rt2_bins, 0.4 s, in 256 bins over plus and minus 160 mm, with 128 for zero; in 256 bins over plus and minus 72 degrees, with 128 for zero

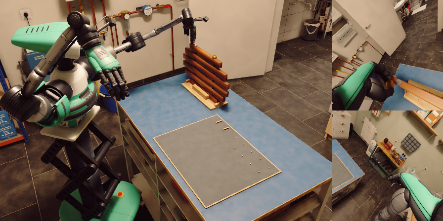R 431 -321 594, 0 0 -100, 88 -48 0, 96, tips 15 -12 123, 21 106 124, 4 106 125, -13 107 122, -28 104 102. L 461 670 336, 1 2 -100, 11 -99 -2, 18, tips 16 -29 124, 24 -63 126, 6 -62 125, -10 -43 56, -22 -42 51. Base. Camera 853 -1064 1096, -26 77 -58, 96 29 -5

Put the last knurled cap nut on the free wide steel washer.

0 128 128 128 128 128 128 0 128 128 128 128 128 128 128 128 128 128 128 128 128 128 128 132 128 128 128 128 128 246 128 128 128 128 128 128 128 128 128 128 128 128 128 128 128 128 128 128
